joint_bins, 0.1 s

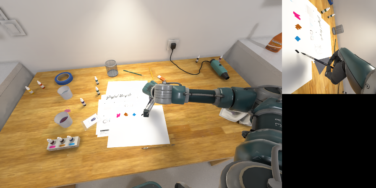R joints 61 63 -83 123 23 -66 34, 518 -216 84, 25 -43 -87, 87 49 0, 0, tips 17 36 107, 19 53 108, 7 43 68, -10 42 60, -21 41 54. Torso joints 677. Base. Head -17 50. Camera 126 -27 614, 61 -19 -77, -29 -96 0

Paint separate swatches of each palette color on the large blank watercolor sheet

126 127 127 127 125 129 129 0 128 128 128 128 128 128 128 128 128 128 128 128 128 128 128 128 128 128 128 128 128
